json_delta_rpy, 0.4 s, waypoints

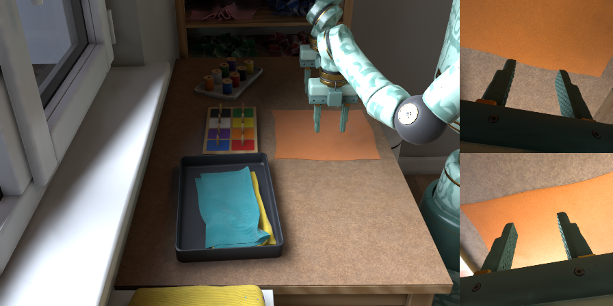R 407 -206 83, 1 0 -100, -100 -9 -1, 50. L 382 4 83, -1 0 -100, -100 -10 1, 50. Base. Camera 466 1109 715, 12 -83 -54, -99 -13 -3

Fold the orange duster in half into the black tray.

{"right": {"position": {"x": -1.4, "y": -2.0, "z": -68.3}, "rotation": {"roll": 0.0, "pitch": 0.2, "yaw": -1.0}}, "left": {"position": {"x": 2.0, "y": -0.4, "z": -68.8}, "rotation": {"roll": -0.1, "pitch": -0.1, "yaw": -1.5}}}
